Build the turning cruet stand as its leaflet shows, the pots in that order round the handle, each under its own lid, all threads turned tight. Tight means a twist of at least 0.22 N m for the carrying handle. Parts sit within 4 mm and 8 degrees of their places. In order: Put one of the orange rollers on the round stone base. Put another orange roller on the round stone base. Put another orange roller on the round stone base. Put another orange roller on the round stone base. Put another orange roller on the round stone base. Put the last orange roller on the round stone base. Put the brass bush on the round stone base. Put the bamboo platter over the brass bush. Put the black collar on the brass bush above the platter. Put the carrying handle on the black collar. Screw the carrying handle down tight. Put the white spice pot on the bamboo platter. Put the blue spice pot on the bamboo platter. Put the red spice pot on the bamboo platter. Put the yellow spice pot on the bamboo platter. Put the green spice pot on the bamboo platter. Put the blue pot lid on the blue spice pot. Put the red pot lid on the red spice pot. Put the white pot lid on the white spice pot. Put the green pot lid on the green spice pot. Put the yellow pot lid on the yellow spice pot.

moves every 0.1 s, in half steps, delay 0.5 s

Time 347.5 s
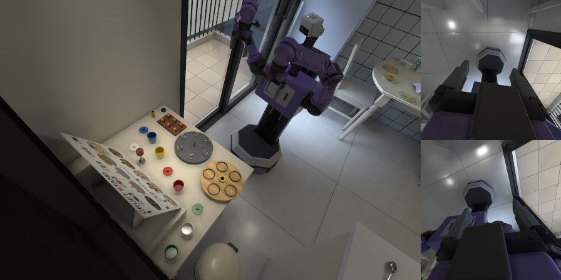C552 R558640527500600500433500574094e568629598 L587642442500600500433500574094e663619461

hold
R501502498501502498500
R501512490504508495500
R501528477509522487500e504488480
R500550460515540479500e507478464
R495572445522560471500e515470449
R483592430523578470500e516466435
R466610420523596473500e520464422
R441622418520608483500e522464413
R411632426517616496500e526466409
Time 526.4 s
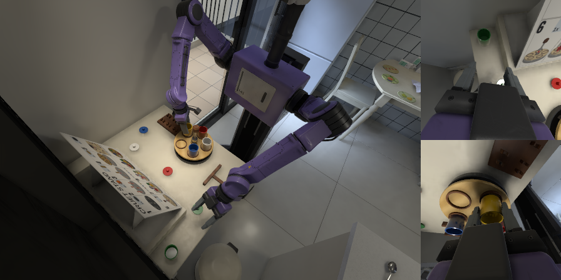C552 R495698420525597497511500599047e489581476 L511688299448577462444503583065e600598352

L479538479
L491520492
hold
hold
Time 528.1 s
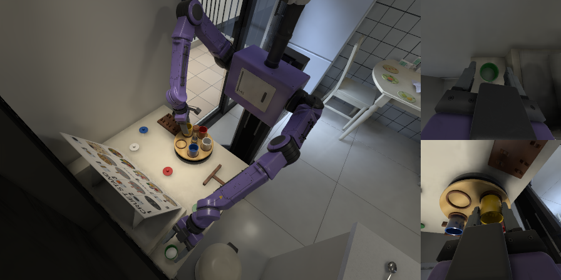C552 R495698420526597497511500599047e489581476 L492704279447571453434500575065e583635352

R500510500500500500512 L500506500500500500460
R500506500 L500504500500500500460
L500502500500500500460
L500502500500500500490
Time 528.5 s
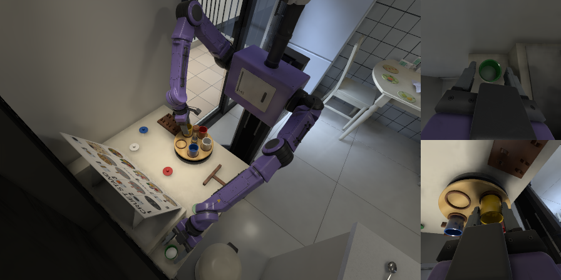C552 R496699420526596497511500599047e488582475 L492711279447571453434500575065e581641354

R500496500 L500498500500500500490
R500466500e506486524 L502480501500500500490
R494438500 L503456505500502500500
R465432504500508506500 L515416516500506500500
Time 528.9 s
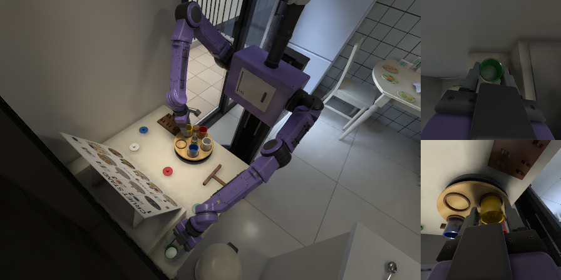C552 R496701420526596497511500599059e488583474 L492712279447571453434500575047e581642354

R431448512503518508500 L532386533500514500500e562358459
R389478518505528512500 L553374558500524500500
R361504520507534517471 L569380586503536500500
R343522523508538518500 L574394614503548500500
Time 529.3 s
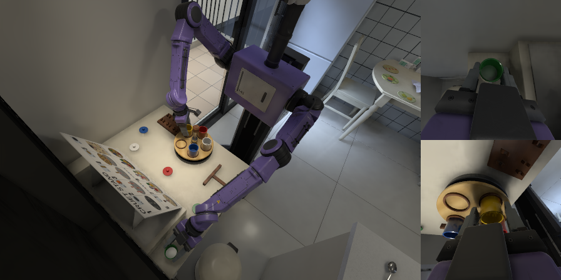C552 R496700420526596497511500599059e488582475 L492712279447571453434500575047e581642354

R336534525509540521500e473532479 L573410639503558500500
R335544526509540521500 L559424662502568501500
R335552529509540521500 L542438678500574500500
R339560528509538521500 L520452689500580500500
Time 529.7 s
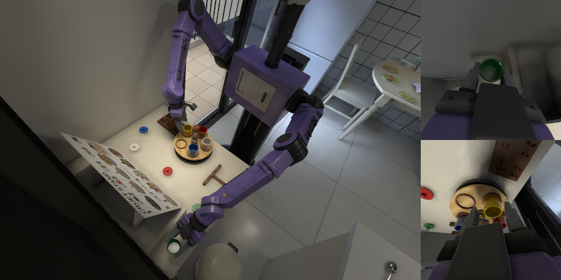C552 R485691421522598496521499598059e489579481 L496695284444570456439501580047e593616348

R349568525507536519500 L501464691500582500500e575552475
R382566520505528515500 L483478691500584500500
R419560515502520513500 L469488690502584501500
R457542507 L457498688502582501500
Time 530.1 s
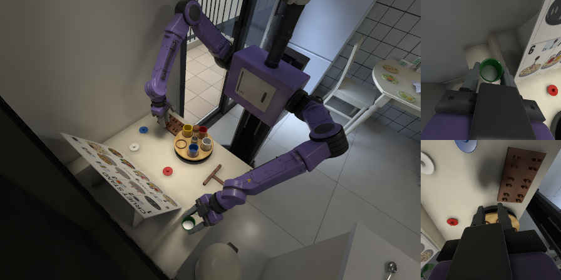C552 R460696424512599497541498591030e485585477 L507682304434571475465500594047e616605344

L450506684502580501500
R493512502500502503500 L446516683502580501500
L445524680502578501500e400564509
L448532680502578501500e388566520
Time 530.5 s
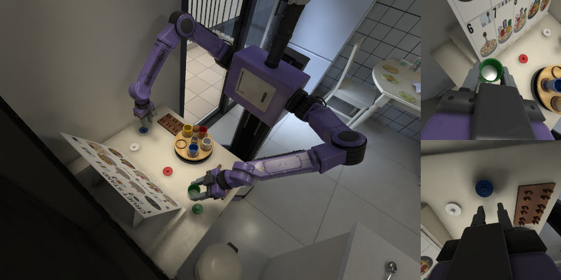C552 R438706428503600500557499582030e479595472 L506677333430571504506500600047e623612341

L455540678502576501500
L466552671502574501500
L478564660502570501500
L488570624502554501500
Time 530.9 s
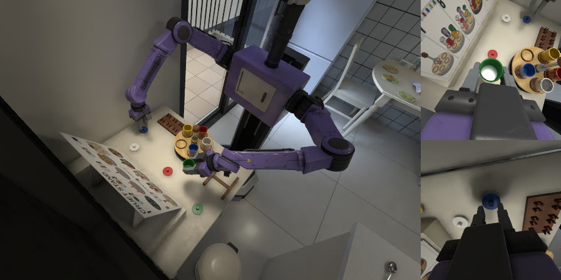C552 R435710428500600500559500580030e478597470 L498679361438572533547500588047e611619340

L495566583502536501500
L500548543
hold
hold
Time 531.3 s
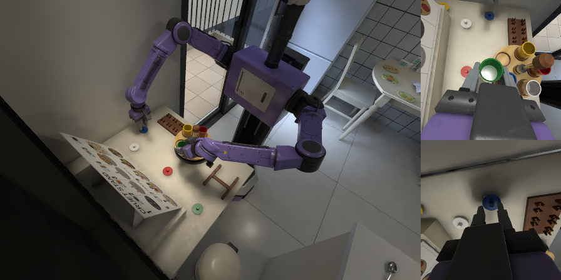C552 R435710428500600500559500580030e479597470 L491686388457572555578500562047e594629345

hold
hold
R500514500 L499502504
R500528500 L496504507
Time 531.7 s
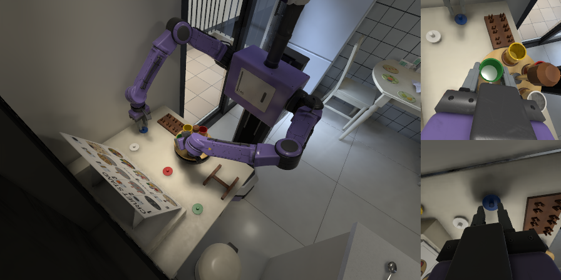C552 R434710428500600500559500580030e479597470 L490695401468571563589500546047e587636349

R500536500 L496506507
R499536502 L498508506
R500530500 L499512502
R502522501 L502514501
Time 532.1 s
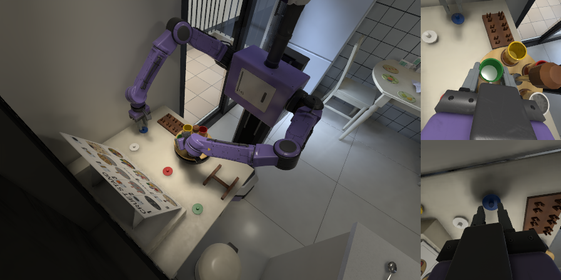C552 R435710428500600500559500580030e478597470 L490696401468571563589500545047e587636349

L500512500
R500506500500500500470 L500510500499500502511
hold
hold
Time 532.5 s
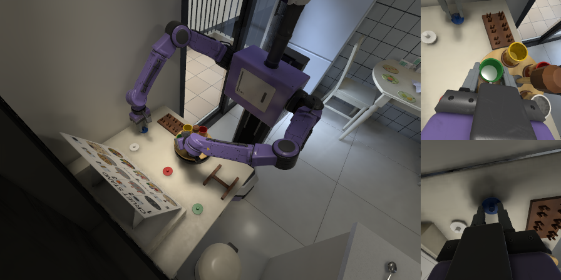C552 R434716428500600500559500580030e477601469 L489697402468571563589500545047e586636350

hold
R500498500 L500496500
R501484498 L500466500e507490495
R507464495500496500500 L498438496500498500500
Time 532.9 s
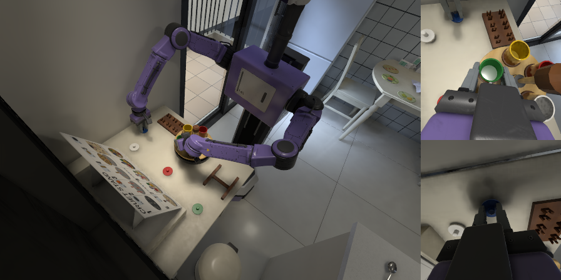C552 R435717428500600500559500580013e477602468 L489699402468571563589500545058e586637350

R526432485500484500500e521450515 L486430467500486500500
R550406472500468500500e533432520 L472448431500470500500
R580398456500450500500e544422519 L456490391501452498500
R602402443500436500500e551426512 L446534366503442500471
R618416433500424500500e551436505 L441570354502436501500
